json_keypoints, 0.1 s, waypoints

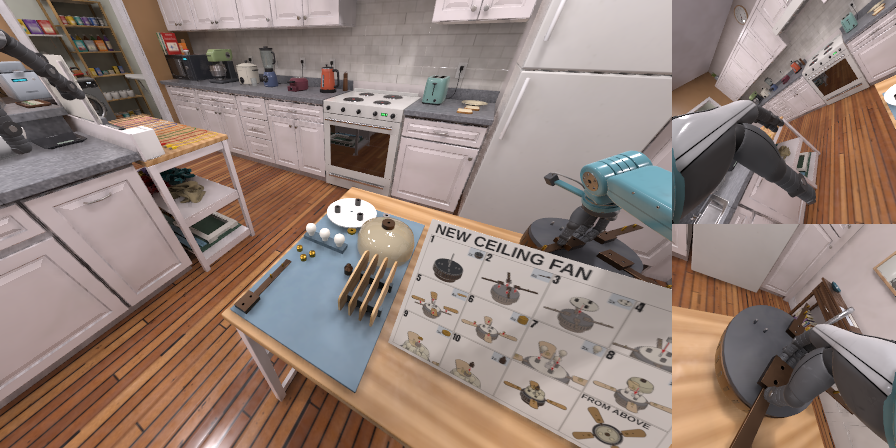R 600 -608 148, -3 6 -100, 28 -96 -7, 45, tips 15 17 124, 21 76 125, 4 77 125. L 505 394 466, 34 1 -94, -94 -5 -34, 96, tips 15 12 123, 21 -106 124, 4 -106 125. Base. Head 0 39. Camera 174 0 543, 78 0 -63, 0 -100 0
{"right": {"points": [604.0, -615.1, 268.1, 591.1, -577.1, 150.5, 609.5, -638.9, 146.3], "thumb": [14.9, 16.8, 124.3], "index": [20.9, 76.1, 125.2], "middle": [4.3, 76.7, 125.1]}, "left": {"points": [463.8, 392.0, 579.3, 450.3, 390.4, 446.7, 559.2, 396.7, 486.2], "thumb": [15.2, 12.0, 123.1], "index": [21.2, -105.7, 124.2], "middle": [4.1, -106.2, 125.3]}, "base": [0.0, 0.0, 0.000], "head": [0.000, 0.681]}

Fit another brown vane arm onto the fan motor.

{"right": {"points": [603.7, -615.4, 264.8, 592.9, -584.1, 146.8, 607.1, -632.1, 143.4], "thumb": [16.7, 39.9, 119.2], "index": [20.1, 60.6, 122.3], "middle": [4.4, 69.2, 123.2]}, "left": {"points": [464.5, 392.1, 579.8, 450.4, 390.5, 447.3, 559.5, 396.8, 486.5]}, "base": [-0.1, 0.0, 0.000], "head": [-0.013, 0.696]}
